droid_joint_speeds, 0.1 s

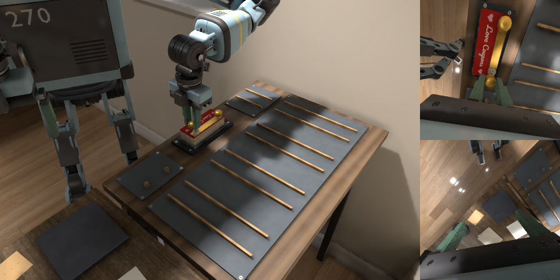R joints 98 27 -82 107 -94 96 -101, 424 -80 255, 0 0 -100, 0 100 0, 110. L joints 40 66 -56 136 54 -87 3, 273 288 85, 1 0 -100, 87 50 1, 24. Torso joints 487. Base. Camera 976 110 627, -73 24 -64, 32 95 -2

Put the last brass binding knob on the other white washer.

[0.00, 0.00, 0.00, 0.00, 0.00, 0.00, 0.01, 0.00, -0.07, 0.07, -0.02, -0.06, -0.04, 0.14, -0.06, 0.87, 0.000, 0.000, 0.000, 0.00]
